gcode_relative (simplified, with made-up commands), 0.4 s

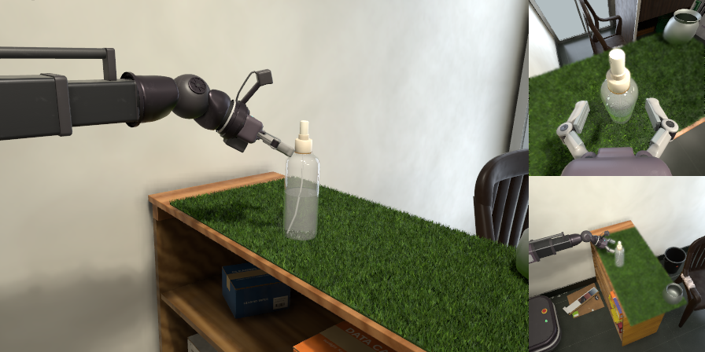R 847 -65 443, 81 -34 -48, -39 -92 0, 70. Camera 312 -675 614, 60 75 -27, 78 -62 2

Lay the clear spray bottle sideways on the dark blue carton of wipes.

G91 G1 X29.9 Y-15.1 Z1.3 A-0.1 B-0.4 C0.0 S69.8
